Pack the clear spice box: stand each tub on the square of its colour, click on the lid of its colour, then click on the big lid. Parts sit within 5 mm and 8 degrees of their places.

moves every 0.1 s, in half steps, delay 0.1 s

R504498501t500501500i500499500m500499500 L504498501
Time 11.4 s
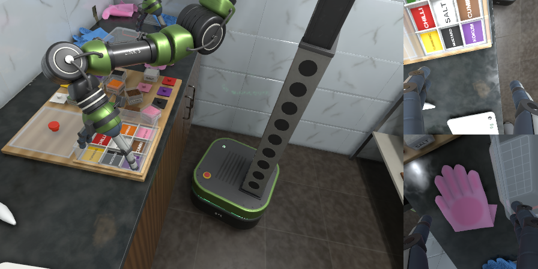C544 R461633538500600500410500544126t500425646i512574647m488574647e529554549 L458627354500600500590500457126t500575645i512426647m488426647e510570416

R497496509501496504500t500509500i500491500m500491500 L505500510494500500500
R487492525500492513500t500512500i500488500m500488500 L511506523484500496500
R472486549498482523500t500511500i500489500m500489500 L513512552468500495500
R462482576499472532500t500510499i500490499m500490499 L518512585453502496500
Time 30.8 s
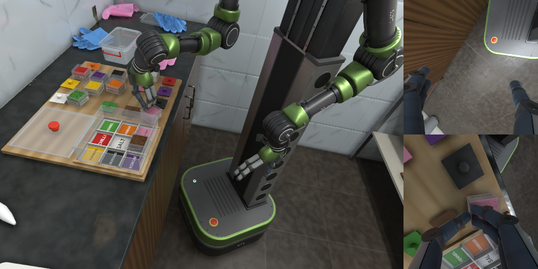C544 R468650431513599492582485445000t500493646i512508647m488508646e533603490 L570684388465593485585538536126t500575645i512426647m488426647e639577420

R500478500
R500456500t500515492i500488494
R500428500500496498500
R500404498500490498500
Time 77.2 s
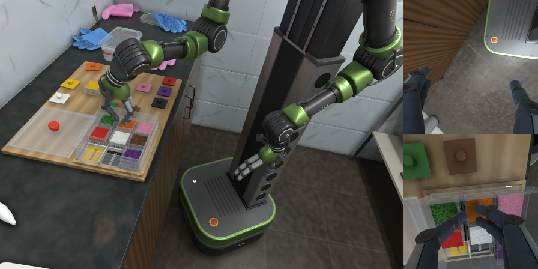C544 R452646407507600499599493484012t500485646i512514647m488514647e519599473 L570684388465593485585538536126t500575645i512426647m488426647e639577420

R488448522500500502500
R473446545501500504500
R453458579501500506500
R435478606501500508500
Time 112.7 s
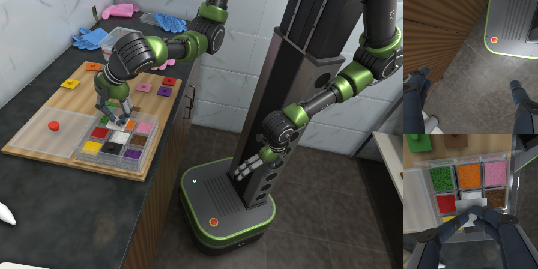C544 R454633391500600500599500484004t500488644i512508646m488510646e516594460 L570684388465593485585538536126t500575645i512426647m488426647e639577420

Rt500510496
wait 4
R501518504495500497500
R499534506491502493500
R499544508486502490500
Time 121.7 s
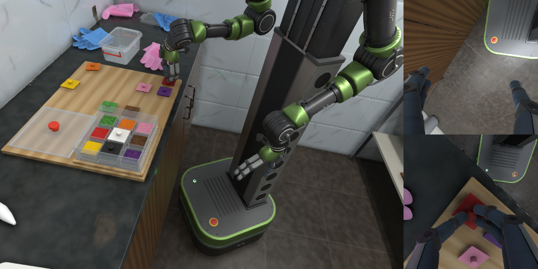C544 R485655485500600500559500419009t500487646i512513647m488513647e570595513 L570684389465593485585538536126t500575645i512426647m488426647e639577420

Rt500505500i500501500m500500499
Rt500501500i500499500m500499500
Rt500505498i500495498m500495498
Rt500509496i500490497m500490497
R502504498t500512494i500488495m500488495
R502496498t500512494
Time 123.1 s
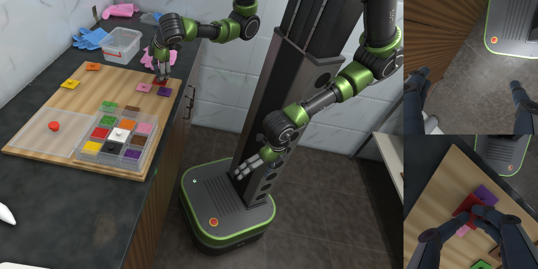C544 R474644464500600500559500419004t500490645i512510646m488510646e549601505 L570684389465593485585538536126t500575645i512426647m488426647e639577420

R432462365
R432464365
R432468365
R431470366
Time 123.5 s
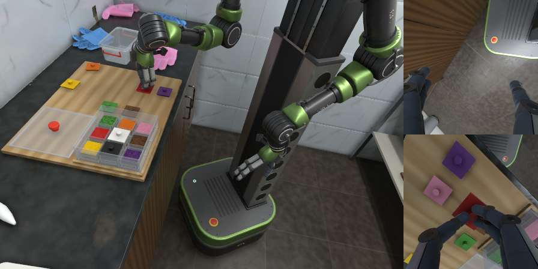C544 R463638442500600501559500419004t500490645i512510646m488510646e531602489 L570684388465593485585538536126t500575645i512426647m488426647e639577420

R430474364
R430476364
R430480364
R431484366
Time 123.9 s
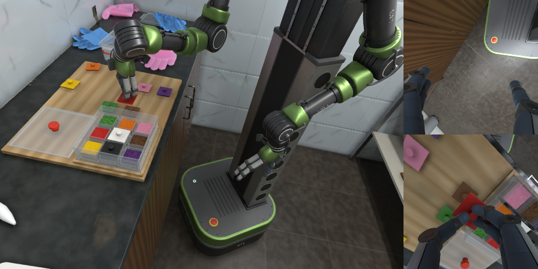C544 R451634420501600501559500419004t500490645i512510646m488510646e516597470 L570684388465593485585538536126t500575645i512426647m488426647e639577420

R433490371
R439498382
R451504403
R464512429
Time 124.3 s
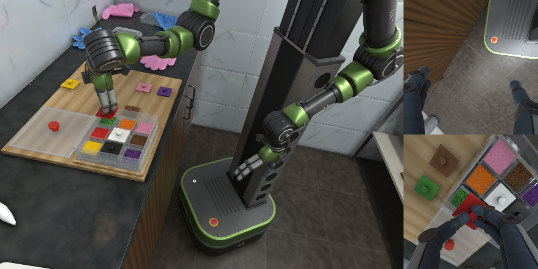C544 R441634400501600501559500419004t500490645i512510646m488510646e504587453 L570684388466593485585538536126t500575645i512426647m488426647e639577420

R478512455
hold
R497502494
hold
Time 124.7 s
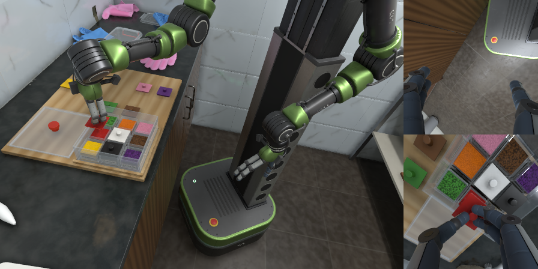C544 R438635394500600500559500419004t500490645i512510646m488510646e501583448 L570684388465593485585538536126t500575645i512426647m488426647e639577420

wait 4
R503498504
hold
hold
hold
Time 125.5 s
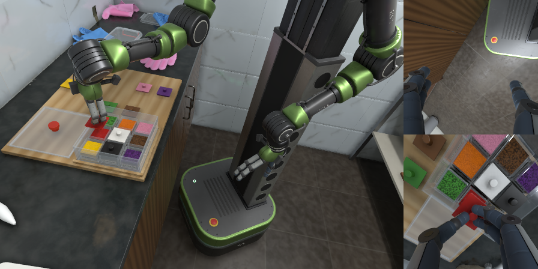C544 R438636394500600500559500419004t500490645i512510646m488510646e501583448 L570684388465593485585538536126t500575645i512426647m488426647e639577420

R506516499508502509500
R508532497515506514500
R508542497517506515500
R504538499514504510500
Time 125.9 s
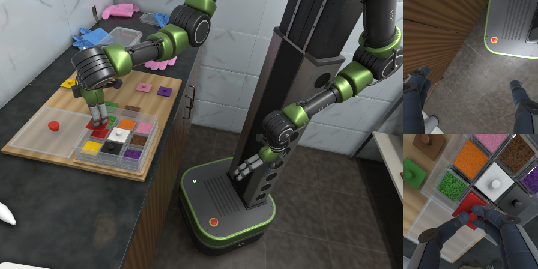C544 R439640394495600506557508418004t500490645i512510646m488510646e502582446 L570684388466593485585538536126t500575645i512426647m488426647e639577420

R500528502
R500520502
R502512500500500502500
R506506497498500500500
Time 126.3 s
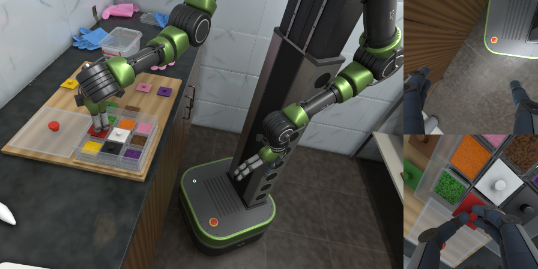C544 R438644394493599510556512418004t500490645i512510646m488510646e502580444 L570684388465593485585538536126t500575645i512426647m488426647e639577420

R504504499491500495500
R501508504486500490500
R497514509484500489500
R496518511486500490500
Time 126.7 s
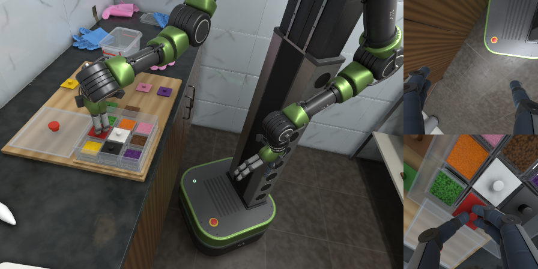C544 R439645394496600505556507418004t500490645i512510646m488510646e502581445 L570684388465593485585538536126t500575645i512426647m488426647e639577420

R497522509491500493500
R499530506
R499536506
R499540506500500498500
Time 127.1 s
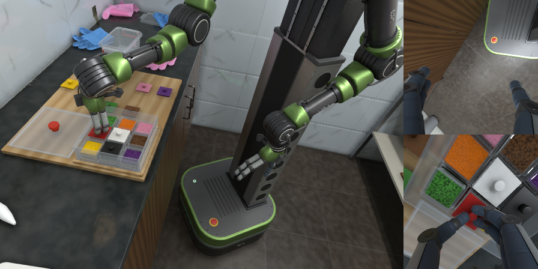C544 R438646394499600500557500418004t500489644i512510646m488510646e501582447 L571684389465593485585538536126t500575645i512426647m488426647e639577420

R499542506
hold
hold
hold
R499522506
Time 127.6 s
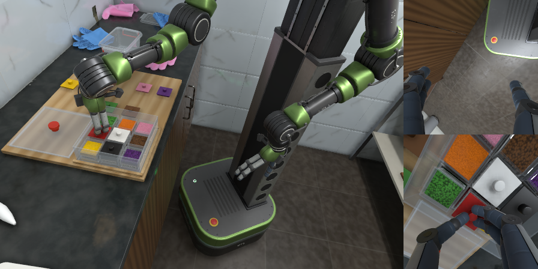C544 R438646394499600499557500418004t500489644i512510645m488510645e500582447 L571684389465593485585538536126t500575645i512426647m488426647e639577420

R499502506
R499488506
R499476506 L498498500
R501474506
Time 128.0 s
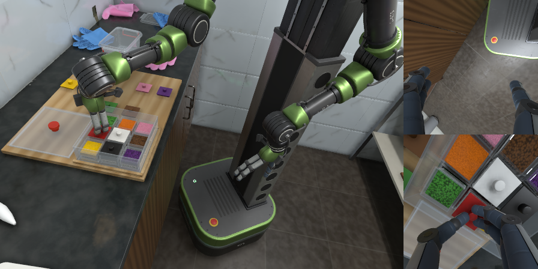C544 R438645394500600500557500418004t500489644i512510646m488510646e501583448 L570684388466593485585537536126t500575645i512426647m488426647e639577420

hold
hold
R502496502
hold
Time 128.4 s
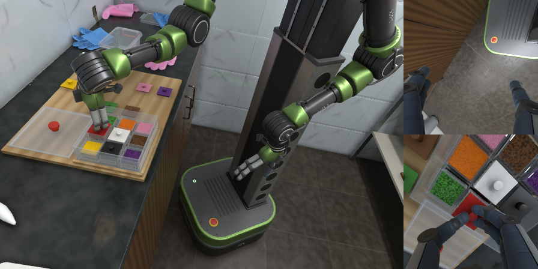C544 R438643395500600500557500418004t500489644i512510646m488510646e501583448 L570684388465593485585538536126t500575645i512426647m488426647e639576421

hold
hold
R502504502
R506512501t500509496i500493497m500493497
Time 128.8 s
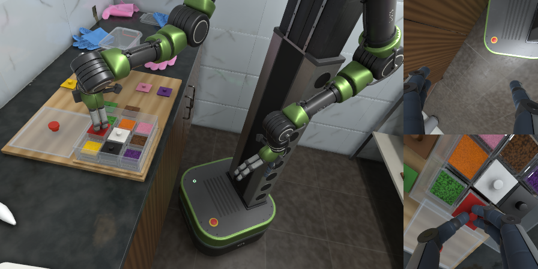C544 R438643394500600500557500418004t500489644i512510646m488510646e501583448 L570684388466593485585537536126t500575645i512426647m488426647e639577421

R506514501t500503499i500497499m500497499
R504514501t500499500i500501500m500501500
Rt500498500i500502500m500502500
Rt500497500i500503500m500503500
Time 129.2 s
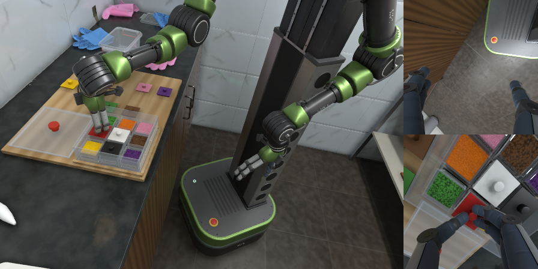C544 R439645394500600500557500418007t500487645i512512646m488512646e501583448 L570684388465593485585538536126t500575645i512426647m488426647e639577421

Rt500496500i500504500m500504500
Rt500493500i500508500m500508500
hold
Ri500505500m500504500
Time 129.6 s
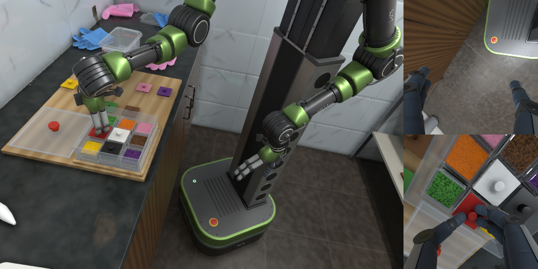C544 R439645394500600500557500418019t500481645i512518646m488518646e501583448 L570684388465593485585538536126t500575645i512426647m488426647e639577421

Rt500498501i500502500
R502492502
R502482502
R502468502
R503460504t500503500i500498500m500498500
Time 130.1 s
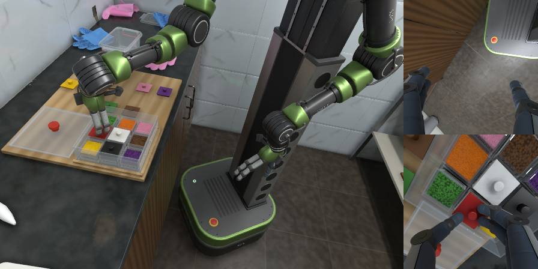C544 R439644394500600500557500418023t500479646i512520646m488519646e501583448 L570684388466593485585538536126t500575645i512426647m488426647e639577420

R514458524500492500500t500503499
R529462550500484498500t500502500i500499500m500499500
R549474583498472498500t500504499i500498500m500498500
R565486611497464496500t500501500i500499500
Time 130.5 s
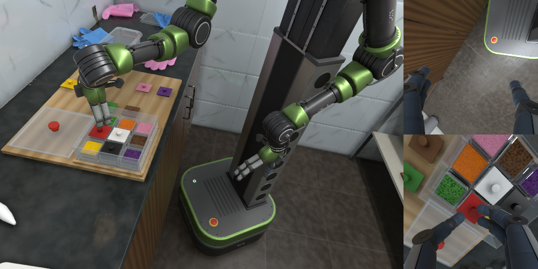C544 R441638398500600499561499421019t500482645i512518646m488518646e506588455 L570684388466593485585537536126t500575645i512426647m488426647e639577421

R577500629497460496500t500503499i500497499m500497499
R582508636497458496500t500499500i500499500m500499500
R582516636497456496500
R582520636497456496500t500498501
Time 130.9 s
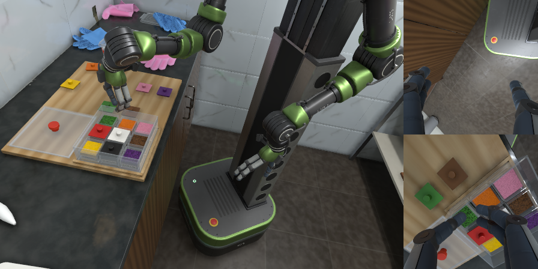C544 R453637418502600498577497436015t500484645i512516646m488516646e521600476 L570684388465593485585538536126t500575645i512426647m488426647e639577421

R580524635497456494500
R580528635497456494500
R579532633499456494500
R579536631499458496500
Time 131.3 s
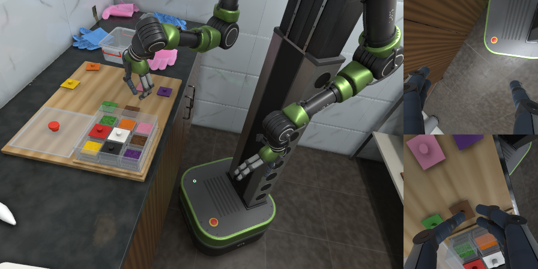C544 R466642440506600497590493457017t500482646i512517646m488516646e539603497 L570684388465593485585538536126t500575645i512426647m488426647e639577421

R573536621499460496500
R567536608499464496500
R553530586499470496500
R539524564500478498500
